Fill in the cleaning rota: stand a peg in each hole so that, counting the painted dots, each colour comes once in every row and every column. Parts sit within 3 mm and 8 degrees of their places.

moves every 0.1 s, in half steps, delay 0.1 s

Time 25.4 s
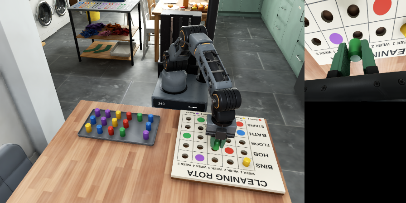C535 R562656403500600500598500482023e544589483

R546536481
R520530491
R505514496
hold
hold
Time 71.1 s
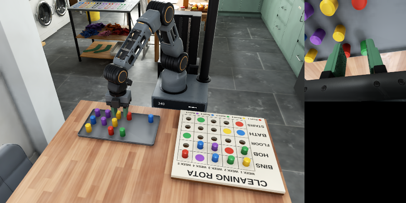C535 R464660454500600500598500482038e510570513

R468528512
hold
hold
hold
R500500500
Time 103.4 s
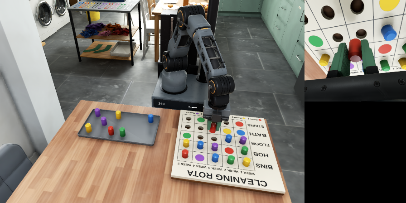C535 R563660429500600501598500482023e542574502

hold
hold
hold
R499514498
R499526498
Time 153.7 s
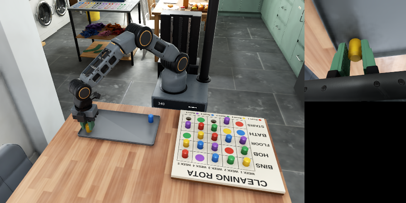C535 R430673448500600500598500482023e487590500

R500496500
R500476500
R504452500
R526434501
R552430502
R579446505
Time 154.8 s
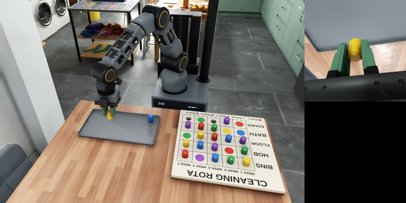C535 R458656449499600500598500482023e507573510

R607502507
R609500507
R609500507
R609500507
R609500507
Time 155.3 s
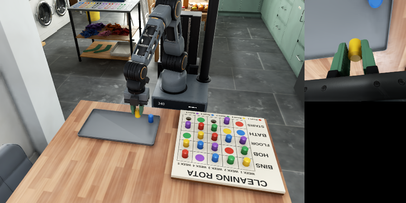C535 R488655451499600500598500482023e520566518

R609500507
R609500507
R607502507
R609502507
R608500505
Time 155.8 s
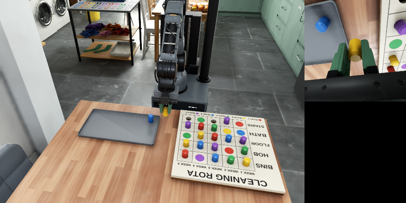C535 R518656453500600500598500482023e529564525

R608500505
R609500507
R609502507
R608506505
R604514504499502498500
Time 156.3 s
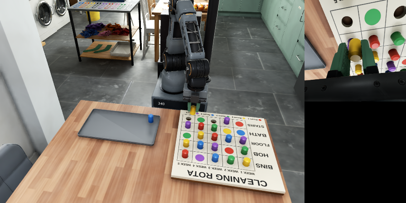C535 R548656454500600500598500482023e534564526

R596524505
R570534504
R541536502
R517524500
hold
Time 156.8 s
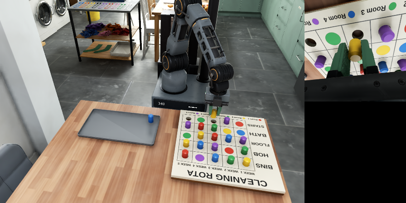C535 R570663456500600500598500481023e541566519

R502500499500500500500
hold
R499502498
R499512498
R499524498
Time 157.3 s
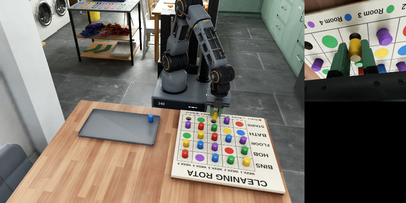C535 R570664455500600500598500482023e541566519

R500526500
R500522500
R498520501
R500518500
R500510500
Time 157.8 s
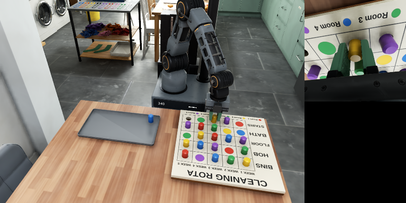C535 R570670455500600500598500481023e543567516

hold
hold
R500502500500500500515
hold
hold
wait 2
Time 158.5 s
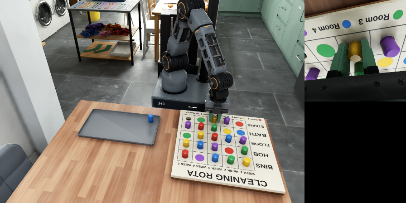C535 R570671455500600500598500481028e543568515

hold
R500486500
R500464500
R479448501
R448444504
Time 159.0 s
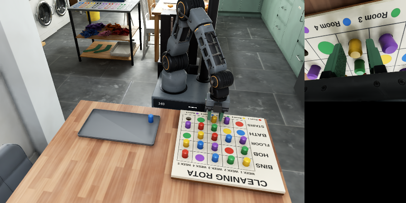C535 R570668455500600500598500481038e542567517

R420454508
R404474510
R395488509
R393496510
R393500512
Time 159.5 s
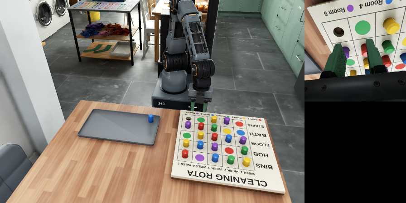C535 R548658457501600500598499481038e534563528

R393502512501498502500
R391504510
R391506510
R395512509
R397518510
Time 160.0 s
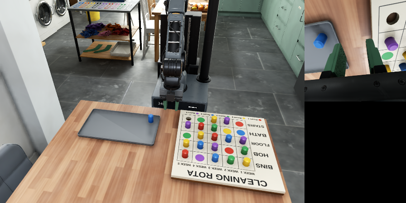C535 R518658461501600500598499482038e529563531

R414526508
R442532504
R468526501
R487512500
hold
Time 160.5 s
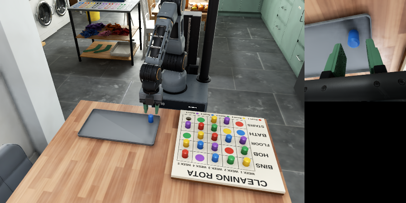C535 R499664462501600500598499482038e525564525

hold
R500502500
R500512500
R499528498
R499538496
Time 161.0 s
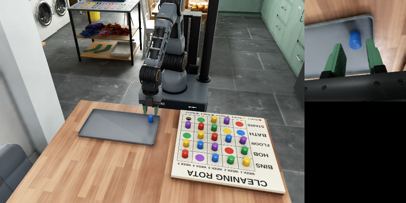C535 R499667462500600500598500482038e524564525

R499540498
R501530502
hold
hold
hold
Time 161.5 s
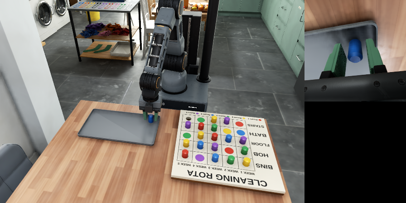C535 R499674462500600500598500482038e522566519

hold
R499500498500500500462
hold
hold
hold
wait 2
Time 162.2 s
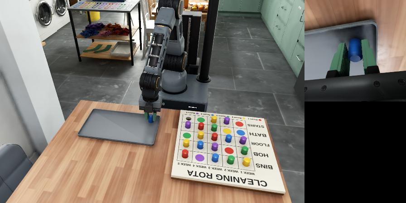C535 R499674462500600500598500482024e522566519

R498488501
R498464501
R513440500
R536426499
R561434499
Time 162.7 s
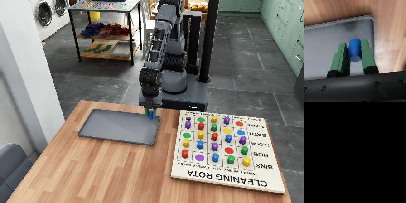C535 R499666462500600500598500482023e524564524

R586456496
R603480496
R609494496
R607506497
R604520498
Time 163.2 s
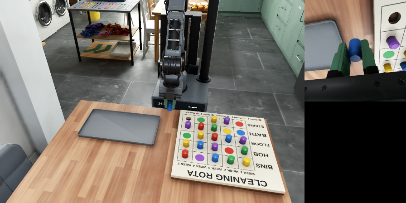C535 R523656461499600500598501482023e530563534

R585532499
R553538500
R525532499
R511518500499502498500
hold
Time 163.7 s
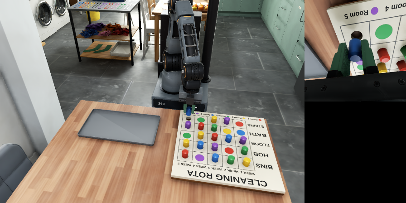C535 R542663460500600500598500482023e533563528

hold
hold
R497512499
R497524497
R499526496
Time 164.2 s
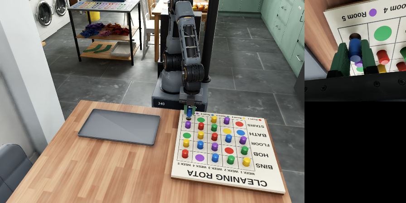C535 R542665461500600500598500481023e533564527

R500524500
R501520502
R500518500
hold
R500502500
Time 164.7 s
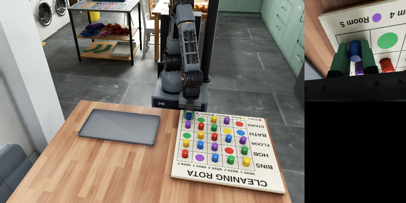C535 R542671460500600500598500481023e534565523

hold
hold
R500500500500500500515
hold
hold
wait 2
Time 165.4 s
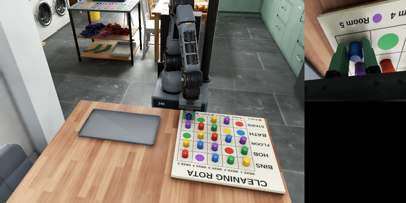C535 R542671460500600500598500481032e534565522

hold
R500490500
R500470500
R496448501
R490430502
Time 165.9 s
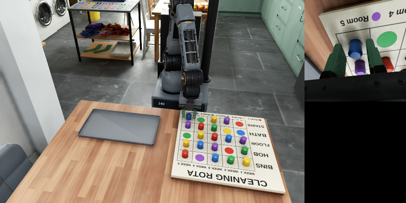C535 R542668460500600500598500481038e533564525

R475424507
R454430515
R436442522
R422458527
R419470528
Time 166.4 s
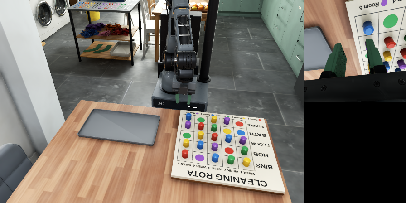C535 R533650463501600499598499482038e531562540

R418480526
R427486523
R445492518
R466496512
R485498506
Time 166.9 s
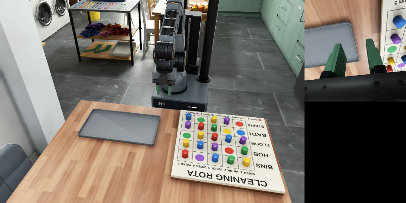C535 R512644471501600499598499482038e532562547

hold
hold
hold
hold
hold
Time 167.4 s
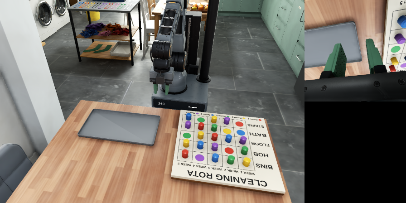C535 R511644471500600500598500482038e533562547

hold
hold
hold
hold
hold
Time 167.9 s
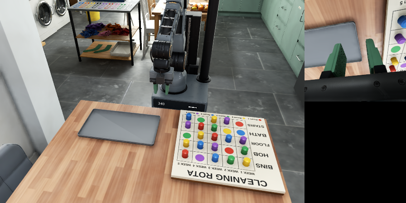C535 R511644471500600500598500482038e533562547

done
